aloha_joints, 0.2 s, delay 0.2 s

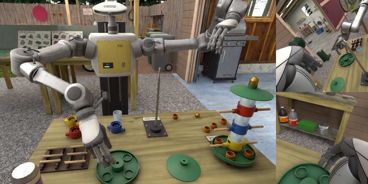R joints 80 47 -89 92 51 -39 95, 783 -69 78, 2 42 -91, 100 -5 0, 61, tips 12 12 134, 26 90 136, 7 90 135, -11 43 71. L joints 39 89 3 100 123 -80 -22, 550 435 386, 16 -21 -96, -56 78 -26, 104, tips 9 10 133, 25 -112 135, 6 -113 135, -11 -113 131. Torso joints 574. Base. Camera 1238 -66 513, -89 19 -41, 20 98 1
[0.678, 1.550, 0.054, 1.742, 2.150, -1.402, -0.387, 1.00, 0.009, 0.010, 0.133, 0.025, -0.112, 0.135, 0.006, -0.113, 0.135, -0.011, -0.113, 0.131, 1.389, 0.821, -1.552, 1.601, 0.889, -0.680, 1.659, 0.59, 0.012, 0.012, 0.134, 0.026, 0.090, 0.136, 0.007, 0.090, 0.135, -0.011, 0.043, 0.071, 0.574, 0.000, 0.000, 0.000]

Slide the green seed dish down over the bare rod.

[0.680, 1.550, 0.053, 1.742, 2.149, -1.403, -0.385, 1.00, 0.009, 0.010, 0.133, 0.025, -0.112, 0.135, 0.007, -0.113, 0.135, -0.011, -0.113, 0.131, 1.334, 0.749, -1.542, 1.545, 0.813, -0.678, 1.693, 0.59, 0.012, 0.012, 0.134, 0.026, 0.090, 0.136, 0.007, 0.090, 0.135, -0.011, 0.043, 0.071, 0.574, 0.000, 0.000, 0.000]
